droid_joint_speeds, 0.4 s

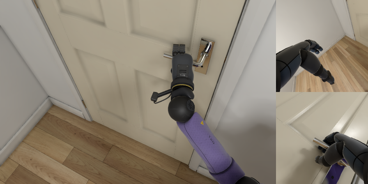R joints 24 15 22 107 -60 -56 48, 497 -619 1002, 27 -81 -53, 19 -49 85, 21, tips 17 21 105, 26 58 106, 7 58 106. L joints 131 4 -83 87 85 -96 82, 475 -48 1205, 0 0 -100, -100 0 0, 83, tips 17 11 104, 26 -92 107, 7 -92 107. Torso joints 295. Camera 338 -114 1541, 32 -49 -81, -88 -47 -7

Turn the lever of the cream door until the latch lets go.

[-0.07, 0.06, -0.04, 0.01, 0.21, -0.15, -0.52, 0.88, 0.000, 0.011, 0.000, 0.000, -0.012, 0.000, 0.000, -0.012, 0.000, 0.00, 0.00, 0.00, 0.00, 0.00, 0.00, 0.00, 0.00, 0.000, 0.000, 0.000, 0.000, 0.000, 0.000, 0.000, 0.000, 0.000, 0.000]
